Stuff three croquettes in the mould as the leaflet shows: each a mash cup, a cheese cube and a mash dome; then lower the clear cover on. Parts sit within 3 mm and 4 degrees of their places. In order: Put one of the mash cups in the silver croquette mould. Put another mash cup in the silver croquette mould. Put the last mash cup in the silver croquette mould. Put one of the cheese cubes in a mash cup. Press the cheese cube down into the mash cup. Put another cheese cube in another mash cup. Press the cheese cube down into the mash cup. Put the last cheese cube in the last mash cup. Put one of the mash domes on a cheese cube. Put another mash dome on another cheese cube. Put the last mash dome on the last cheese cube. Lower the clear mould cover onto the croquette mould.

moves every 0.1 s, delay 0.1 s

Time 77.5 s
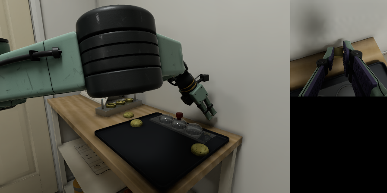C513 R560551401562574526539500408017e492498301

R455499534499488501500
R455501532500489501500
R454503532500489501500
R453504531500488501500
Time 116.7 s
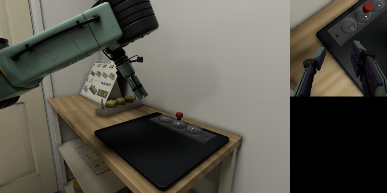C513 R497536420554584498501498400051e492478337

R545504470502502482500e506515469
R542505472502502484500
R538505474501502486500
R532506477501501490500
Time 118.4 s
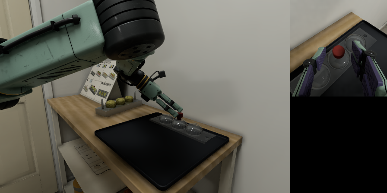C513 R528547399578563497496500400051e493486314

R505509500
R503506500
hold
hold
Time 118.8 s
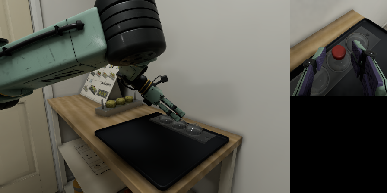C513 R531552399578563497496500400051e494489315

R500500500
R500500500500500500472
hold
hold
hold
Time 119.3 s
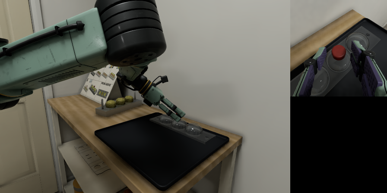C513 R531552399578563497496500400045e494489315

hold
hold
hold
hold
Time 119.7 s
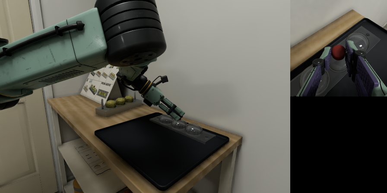C513 R531552399578563497496500400027e494489315

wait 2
R500494500
R500486500
R498475502500499501500
R495468505499497502500e498498496
R488469510497493504500e500502496
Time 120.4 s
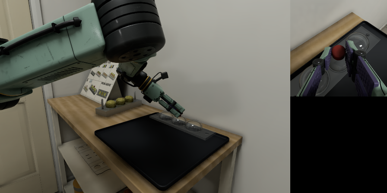C513 R530547400577564497497500400027e493486314

R483475515496489507500e499497499
R480481518495485508500
R479485519495483509500
R479490519496482508500
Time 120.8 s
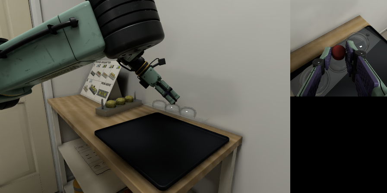C513 R525536405571570505511496401027e492485313

R479492519497482508500
R479493519497482508500
R478493519498482507500
R478495520499481506500
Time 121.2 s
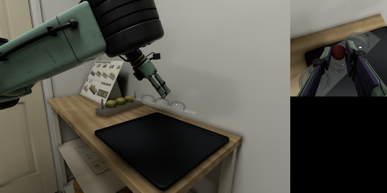C513 R517533412561578516534493406027e492485313

R477496520499481506500
R477496520500481505500
R477496520501481504500
R477497520501480504500
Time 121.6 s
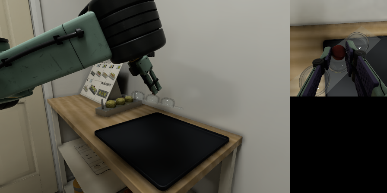C513 R507530422546583531560496420027e493488314

R478498520502480504500
R477498520503480503500
R477498519504480502500
R477497520504480501500
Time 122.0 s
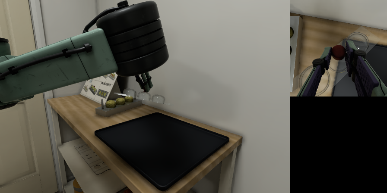C513 R498529431531584544580502441027e495493316

R477497520505481501500
R477497520506481500500
R478498519507481500500
R477498520508481499500
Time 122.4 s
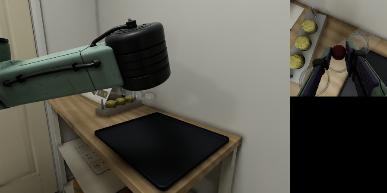C513 R489528439516581556594505465027e497499319

R477498520508482499500
R477497520509482498500
R477498520510483498500
R476499521510484497500
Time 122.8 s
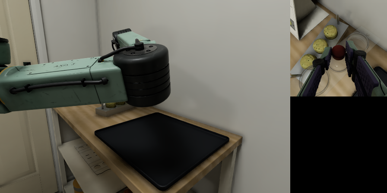C513 R480527448502574567600505492027e499507322

R475499521510485497500
R474500522508489498500
R475502521505493499500
R481504516
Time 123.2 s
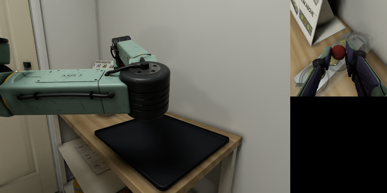C513 R470527457490564576599501513027e499514328

R489505509501499500500
R495503504
hold
hold
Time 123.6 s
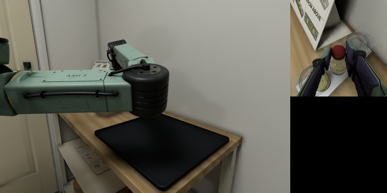C513 R465529462488563577599500516027e500515333

hold
R501503499
R501507499
R500512500
R500515500
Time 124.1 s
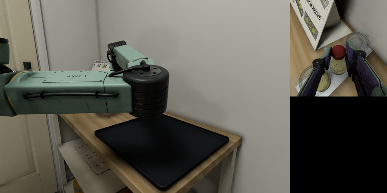C513 R465530462488563577599500516027e500516332

R500517500
R500517499
R500517499
R500516500
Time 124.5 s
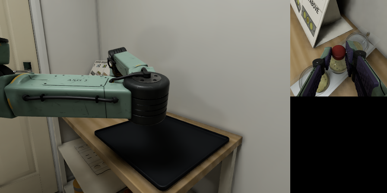C513 R465537462488563577599500515027e500520332

R500515500
R499513500
R500509500
R500505500
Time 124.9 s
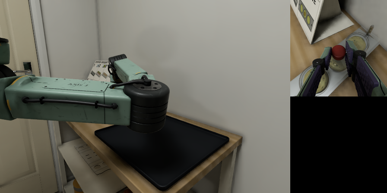C513 R465543462488563577599500515027e499524331

hold
hold
R500502500499500499523
hold
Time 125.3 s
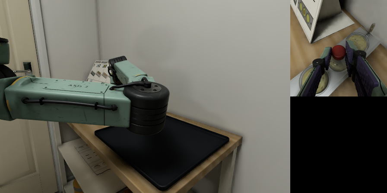C513 R465545462488563577599500516027e499524331

R500501500500500500500
hold
hold
hold
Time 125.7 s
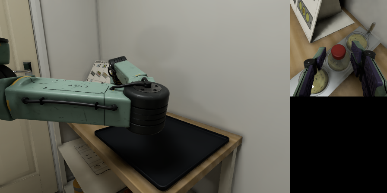C513 R465545462488563577599500515050e499524331

R500497499
R501491496
R502480492
R503468487
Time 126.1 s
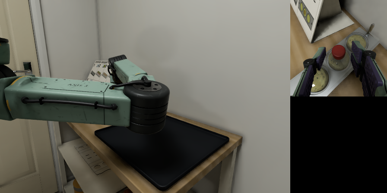C513 R465543461488563577599500516050e499524330

R504457482500500500540
R504451480500500500540
R504448479500500500540
R504448479500500500540
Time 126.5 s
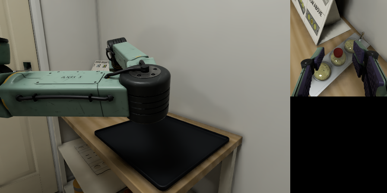C513 R466525454488563577599500515060e499515325

R504453481500500500536
R503462485
R502472489
R501482493
